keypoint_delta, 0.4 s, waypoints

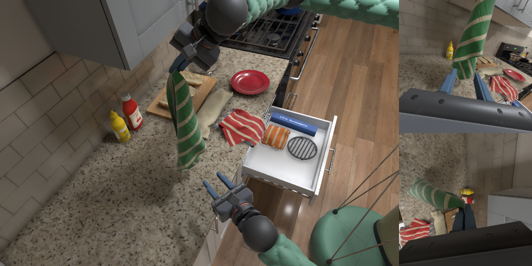R -99 408 565, -65 75 16, -72 -67 18, 2. L -16 696 394, -54 14 83, 84 0 55, 40. Base. Camera 1366, -6 76 64, 100 8 0

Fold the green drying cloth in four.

R500500500497497501503503499 L500500500 B500500500
